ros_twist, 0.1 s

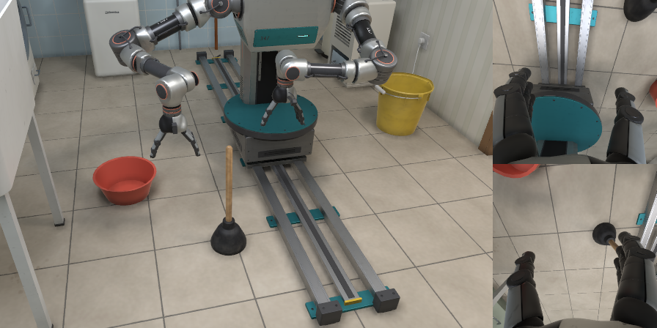R 452 -492 368, 0 0 -100, 0 100 0, 126, tips 0 -75 145, 23 74 147, 0 74 147, -23 74 147. L 329 -64 373, 0 0 -100, 0 -100 0, 126, tips 0 76 145, 23 -74 147, 0 -74 147, -23 -74 147. Base. Camera 1744 -605 1187, -80 23 -56, 26 97 3

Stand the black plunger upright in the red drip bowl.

right_twist: {linear: {x: 0.000, y: 0.035, z: 0.000}, angular: {x: -0.07, y: -0.21, z: -0.09}}
right_gripper: {position: 0.126}
right_thumb: {thumb_x: 0.000, thumb_y: 0.010, thumb_z: 0.000}
right_index: {index_x: 0.000, index_y: -0.010, index_z: 0.000}
right_middle: {middle_x: 0.000, middle_y: -0.010, middle_z: 0.000}
right_ring: {ring_x: 0.000, ring_y: -0.010, ring_z: 0.000}
left_twist: {linear: {x: -0.002, y: 0.007, z: 0.000}, angular: {x: 0.00, y: 0.00, z: 0.00}}
left_gripper: {position: 0.126}
left_thumb: {thumb_x: 0.000, thumb_y: 0.000, thumb_z: 0.000}
left_index: {index_x: 0.000, index_y: 0.000, index_z: 0.000}
left_middle: {middle_x: 0.000, middle_y: 0.000, middle_z: 0.000}
left_ring: {ring_x: 0.000, ring_y: 0.000, ring_z: 0.000}
cmd_vel: {linear: {x: 0.000, y: 0.000}, angular: {z: 0.00}}
